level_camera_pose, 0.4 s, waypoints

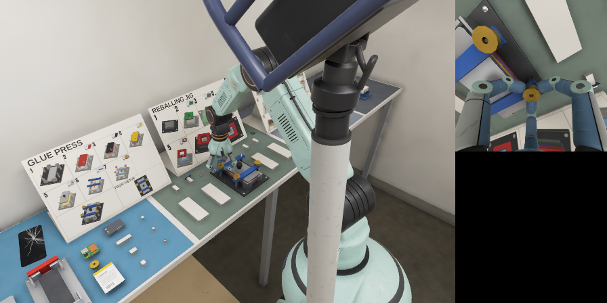R -38 788 951, 0 100 0, -94 1 33, 23, tips 0 -19 133, 17 9 133, -17 10 133. Base. Camera 839, -1 59 80, 100 1 0
R491697488500600500406501533023t500500500i500500500m500500500 B500500500

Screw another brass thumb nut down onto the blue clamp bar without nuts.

R490697488500600499466501594006t500507494i490495493m510494493
